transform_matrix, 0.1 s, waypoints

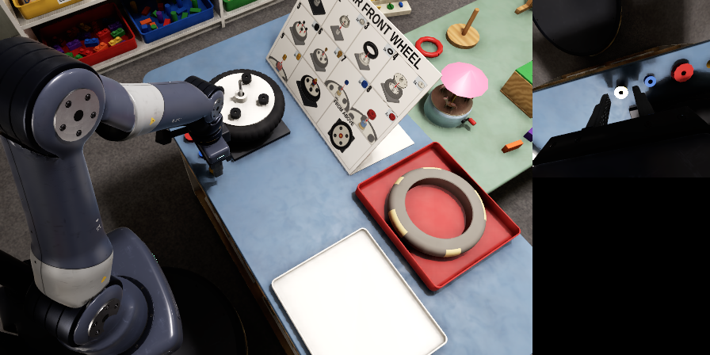R 384 195 47, -1 1 -100, -2 100 1, 42. Base. Camera 249 -266 843, 24 41 -88, 86 -51 0
matrix: -1.000 -0.019 -0.010 0.384 -0.020 1.000 0.006 0.195 0.010 0.006 -1.000 0.047; gripper: 0.042
base: 0.000 0.000 0.000

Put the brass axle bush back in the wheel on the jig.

matrix: -1.000 -0.015 -0.010 0.385 -0.015 1.000 0.006 0.194 0.010 0.007 -1.000 0.039
